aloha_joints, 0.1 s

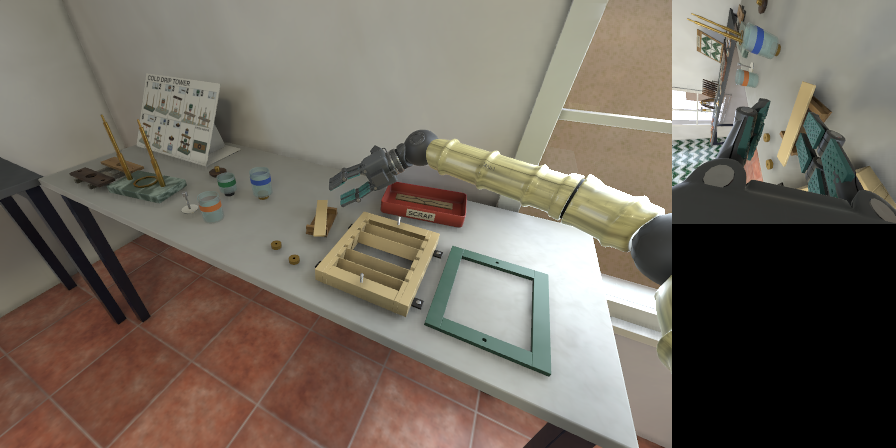R joints 94 25 87 78 143 54 26, 836 148 92, -15 84 -53, 10 -52 -85, 47. Torso joints 457. Base. Camera 136 17 501, 79 16 -59, 20 -98 0
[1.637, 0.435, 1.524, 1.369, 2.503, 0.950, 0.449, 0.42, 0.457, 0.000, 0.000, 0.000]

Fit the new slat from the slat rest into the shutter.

[1.632, 0.438, 1.518, 1.393, 2.496, 0.927, 0.456, 0.33, 0.457, 0.000, 0.000, 0.000]
